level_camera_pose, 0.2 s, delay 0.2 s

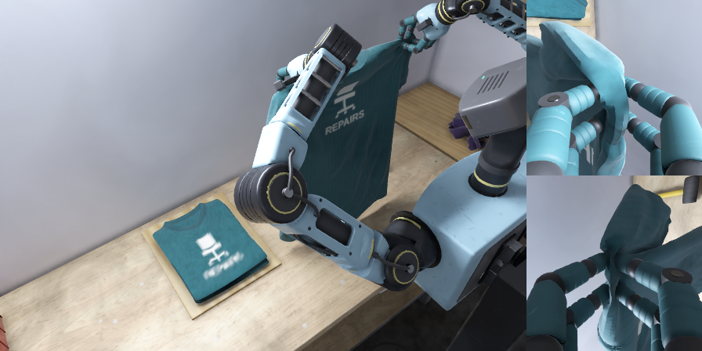R 364 521 1020, -36 75 55, 42 66 -62, 0, tips 18 -10 129, 19 6 128, -19 7 128, -19 -9 129. L 36 523 801, -37 75 55, -42 -66 62, 0, tips 19 9 129, 19 -6 129, -19 -7 129, -19 9 130. Base. Camera 2049, -3 71 71, 100 5 0
R591630505464575555542566438000t500500500i500500500m500500500r500500500 L509631450463575555458434562000t500500500i500500500m500500500r500500500 B500500500

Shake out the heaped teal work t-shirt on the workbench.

R592629503463575556542566438000t501519490i500475483m500474482r500529482 L510630448463574555458433562000t500480489i500529480m500529480r500469479 B499500500
